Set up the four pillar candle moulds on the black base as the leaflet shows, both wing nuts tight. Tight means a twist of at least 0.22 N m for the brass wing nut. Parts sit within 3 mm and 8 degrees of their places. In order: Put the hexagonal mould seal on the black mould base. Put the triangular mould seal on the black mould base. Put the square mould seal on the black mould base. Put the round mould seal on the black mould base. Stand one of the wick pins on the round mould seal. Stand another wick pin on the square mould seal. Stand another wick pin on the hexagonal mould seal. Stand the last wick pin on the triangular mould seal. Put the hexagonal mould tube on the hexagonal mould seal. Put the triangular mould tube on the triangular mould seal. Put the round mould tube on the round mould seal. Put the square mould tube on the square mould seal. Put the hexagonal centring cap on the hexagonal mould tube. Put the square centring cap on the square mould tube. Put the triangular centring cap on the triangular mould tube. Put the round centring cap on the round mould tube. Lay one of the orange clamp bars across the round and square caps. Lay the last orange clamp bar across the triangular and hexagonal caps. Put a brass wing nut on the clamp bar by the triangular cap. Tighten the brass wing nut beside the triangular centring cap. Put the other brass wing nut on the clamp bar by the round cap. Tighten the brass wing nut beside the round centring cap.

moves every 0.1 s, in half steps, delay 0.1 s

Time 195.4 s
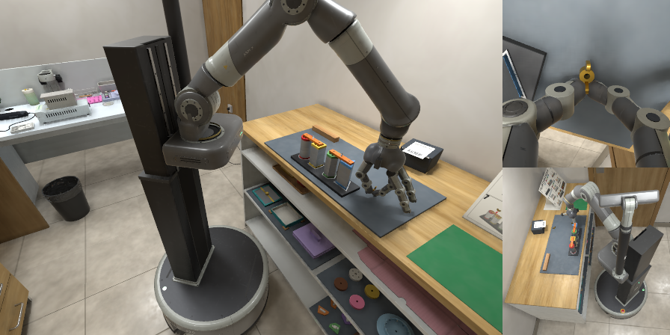C536 R601638412500600500577500436000t500488675i530610668m500510677r470610669e528507431

R484410516500438500500i500492505r500492504
R483408520500426500500i500492505r500495503
R481414523500418503500i500491504r500496502
R481432523500416503500i500493503r500495502
R483450523499416502500r500497501
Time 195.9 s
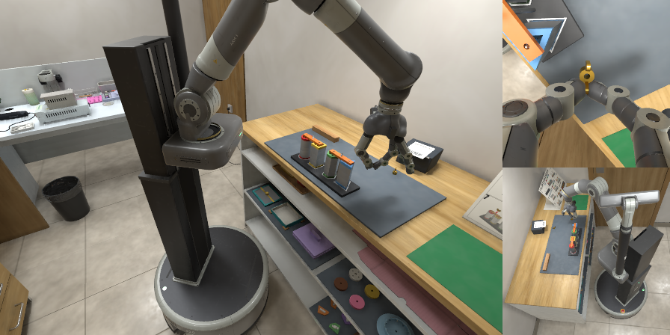C536 R596615417501600500600499498000t500488675i530597675m500510677r470600674e513495430

R483472523499416502500i500498501r500497501
R481490523500416503500
R482498521500418503500
R483500523502416501500
R481500523502416501500
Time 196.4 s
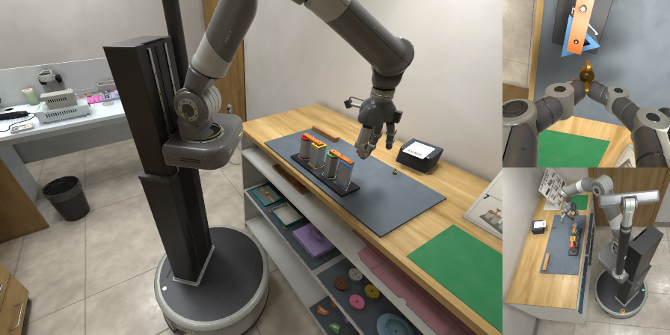C536 R591609424501600500570499572000t500488675i530594676m500510677r470596676e506490428

R481500523500416500500
R482500521500418500500
R483500523500418500500
R483500523502416501500
R482500521502416501500
